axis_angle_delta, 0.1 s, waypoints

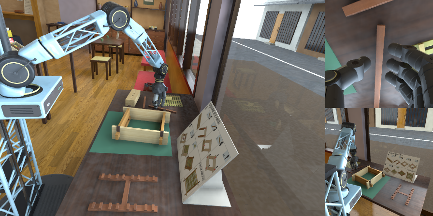R 773 329 37, 0 0 -100, 52 85 0, 27, tips 0 -27 176, 30 24 178, 0 24 178, -30 24 178. Camera 479 -937 663, 23 86 -45, 97 -21 9

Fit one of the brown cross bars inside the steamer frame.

position: 0.0 0.0 -1.8; rotation: 0.52 -0.85 0.00 0.2; gripper: 2.8; thumb: 0.0 0.0 0.0; index: 0.0 0.0 0.0; middle: 0.0 0.0 0.0; ring: 0.0 0.0 0.0
